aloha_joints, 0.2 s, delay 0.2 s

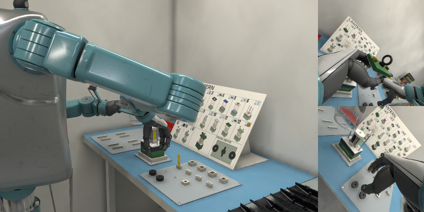R joints 73 32 -96 119 27 -77 83, 434 -64 93, 0 0 -100, 98 22 0, 51, tips 15 14 124, 24 80 125, 7 80 125. L joints 2 32 -18 113 101 -24 20, 439 91 201, 6 -100 -1, -100 -6 0, 47, tips 15 -16 124, 23 -78 125, 7 -78 125. Torso joints 342. Base. Camera -88 -911 455, 52 83 -21, 85 -53 1
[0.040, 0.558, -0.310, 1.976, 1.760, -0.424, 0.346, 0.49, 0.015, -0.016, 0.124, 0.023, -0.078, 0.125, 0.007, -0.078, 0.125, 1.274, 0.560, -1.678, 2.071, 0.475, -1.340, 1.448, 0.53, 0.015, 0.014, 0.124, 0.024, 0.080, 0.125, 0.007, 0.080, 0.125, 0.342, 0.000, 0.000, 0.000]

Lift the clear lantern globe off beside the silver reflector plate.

[-0.213, 0.419, -0.188, 1.985, 1.884, -0.473, 0.015, 0.34, 0.017, -0.031, 0.122, 0.023, -0.071, 0.125, 0.007, -0.072, 0.124, 1.366, 0.471, -1.582, 2.050, 0.617, -1.556, 1.557, 0.52, 0.015, 0.014, 0.124, 0.024, 0.079, 0.125, 0.007, 0.080, 0.125, 0.341, 0.000, 0.000, 0.000]
